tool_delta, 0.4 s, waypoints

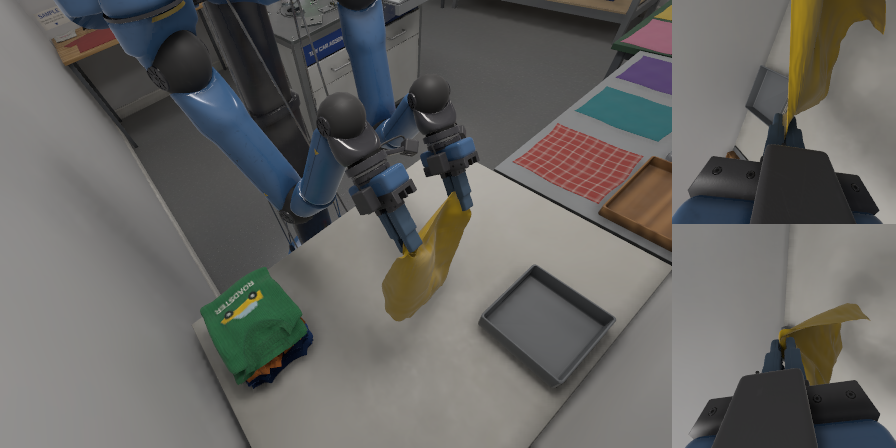R 47 450 302, 38 71 -59, -62 67 41, 9. L 174 531 438, 24 75 -61, -67 59 46, 6. Base. Camera 796, -13 78 61, 99 16 0

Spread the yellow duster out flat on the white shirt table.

R496519520495497526498 L489477496501488515494 B500500500
